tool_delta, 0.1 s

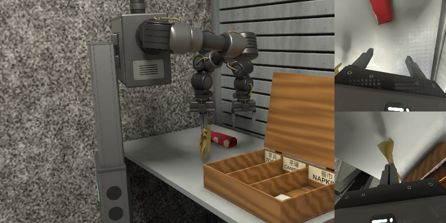R 143 441 1717, 1 100 5, 97 0 -24, 2. L 360 492 1921, -1 100 5, 100 1 7, 90. Base. Camera 639, -1 21 98, 100 6 0

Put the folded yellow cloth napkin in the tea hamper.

R499503497500500499498 L501499500500500499500 B500500500
